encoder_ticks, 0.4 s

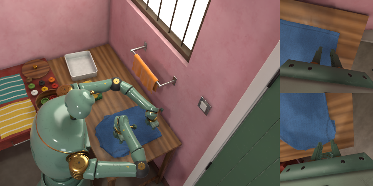R joints 103 22 -85 123 -126 115 52, 379 -42 154, 1 1 -100, 19 -98 -1, 27. L joints 109 6 -106 64 -114 89 42, 632 34 102, 17 4 -98, 17 -99 -1, 28. Torso joints 221. Base. Camera 78 -835 1672, 28 57 -77, 95 -30 12
3221,2297,1082,3445,609,3361,2637,27,3287,2114,838,2781,746,3064,2529,28,221,0,0,2048

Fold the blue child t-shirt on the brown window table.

3193,2318,1057,3457,582,3335,2639,45,3266,2098,836,2764,737,3045,2543,36,221,0,0,2048
